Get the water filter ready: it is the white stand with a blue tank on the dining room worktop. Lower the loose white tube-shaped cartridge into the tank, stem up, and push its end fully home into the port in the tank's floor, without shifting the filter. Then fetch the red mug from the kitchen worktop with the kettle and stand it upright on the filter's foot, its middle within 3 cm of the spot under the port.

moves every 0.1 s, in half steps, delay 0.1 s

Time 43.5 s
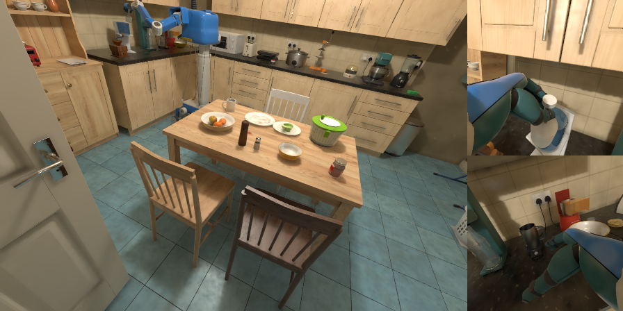C535 R319588999429556457448500585096t515488623i521606624m504606625e449575999 L218525896464555575593528524009t514468625i521444625m504443625e314550821

hold
hold
L497496503
L488496509500498498500t502485495i500505498
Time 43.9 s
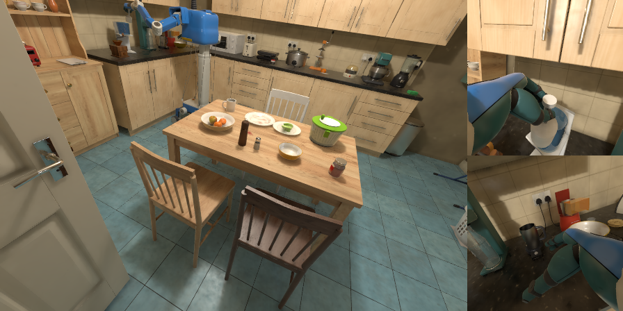C535 R319588999429556457448500585096t515488623i521606624m504606625e449575999 L218525896464555575593528524009t514468625i521444625m504443625e314550821

L472496516
L456496522503498497500
L439496531503496495500e448478531
L430496537504494493500e437474541
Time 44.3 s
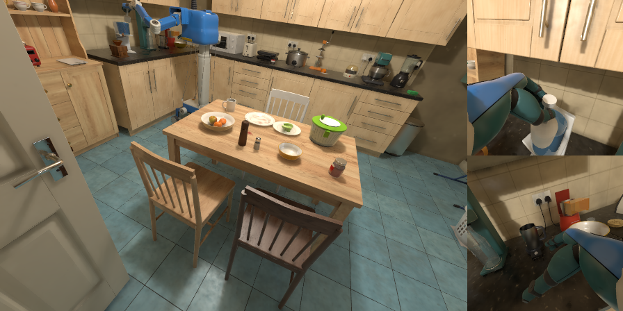C535 R319588999429556457448500585096t515488623i521606624m504606625e449575999 L210525899464555575593525526009t514467624i521443625m504442625e309547823

L428498536501494494500e438480545
L435506534501496494500
L448518527501496494500
L462530520499496494500
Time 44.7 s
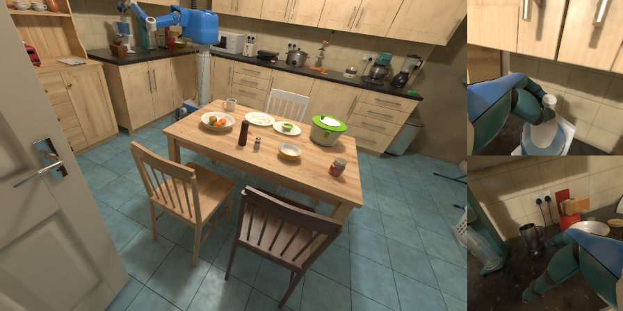C535 R319588999429556457448500585096t515488623i521606624m504606625e449575999 L196527906465556575594520529009t514467624i521443625m504442625e297543831

L476544513499498494500
L488554507497500493500
L493562504496500493500m500506497
L495560503496500491500
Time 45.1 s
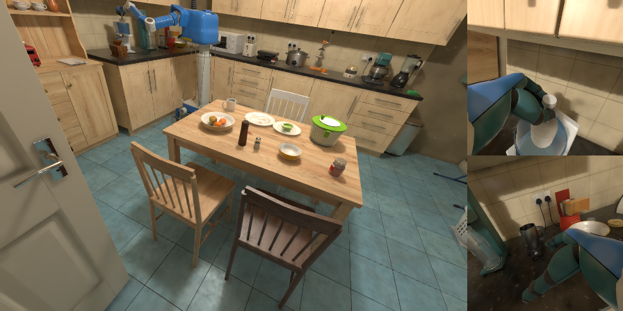C535 R319588999429556457448500585096t515488623i521606624m504606625e449575999 L191537908467559574594516530009t514467624i521443625m504442625e293545835

L495558505496500491500
L495550505496500491500
L497542503496498493500
L501532502497500495500
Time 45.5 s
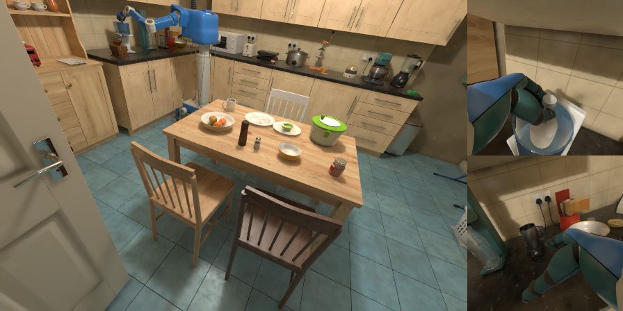C535 R319588999429556457448500585096t515488623i521606624m504606625e449575999 L189549909471563572595510529009t514467624i521443625m504443625e293548837

L502520500499500498500e500514508
L502510499
hold
L504498501
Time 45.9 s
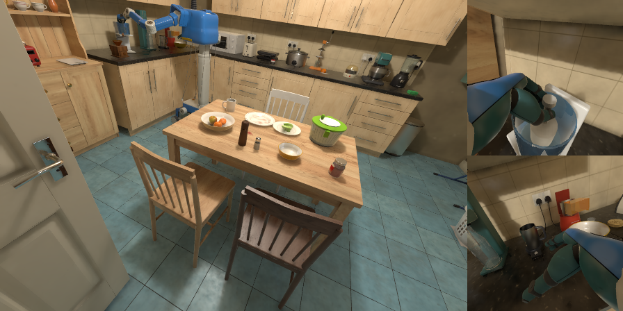C535 R319588999429556457448500585096t515488623i521606624m504606625e449575999 L189553909472564572595509529009t514467624i521443625m504443625e293550838

hold
hold
hold
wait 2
L504494499
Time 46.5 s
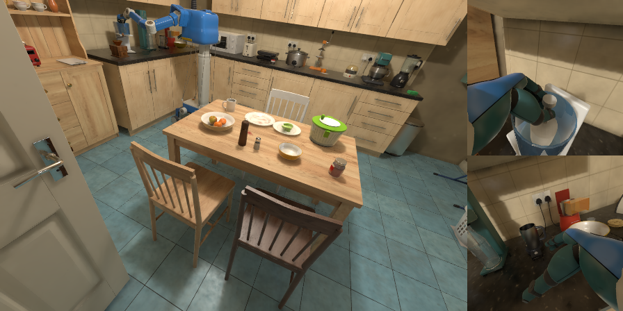C535 R319588999429556457448500585096t515488623i521606624m504606625e449575999 L189553909472564572595509529009t514467624i521443625m504443625e293550838

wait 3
L504498499
L503502497
L503504495
L503506495
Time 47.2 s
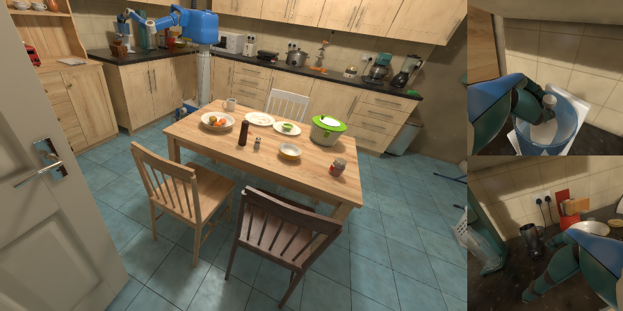C535 R319588999429556457448500585096t515488623i521606624m504606625e449575999 L189554909472564572595509529009t514467624i521443625m504443625e293550838

L503506495
L505506497
L504504499
L504504501
